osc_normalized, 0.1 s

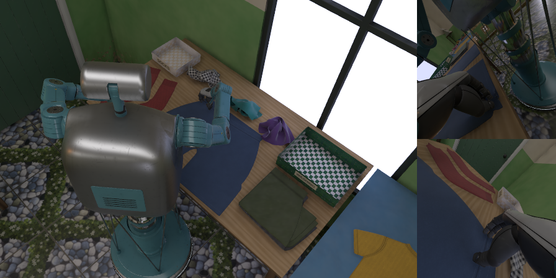R 574 -254 31, 2 2 -100, 75 66 3, 48, tips 15 16 124, 21 78 125, 4 79 125. L 354 87 17, -1 -2 -100, 54 84 -2, 0, tips 17 -43 123, 22 -57 125, 4 -54 123. Base. Camera -716 -322 1538, 58 2 -82, 7 -100 3

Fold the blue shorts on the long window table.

[0.001, 0.002, -0.016, 0.000, 0.000, 0.000, -0.10, 0.000, 0.000, 0.000, 0.000, 0.000, 0.000, 0.000, 0.000, 0.000, 0.000, 0.000, 0.000, 0.000, 0.000, 0.000, 1.00, 0.000, 0.000, 0.000, 0.000, 0.000, 0.000, 0.000, 0.000, 0.000, 0.000, 0.000, 0.000]
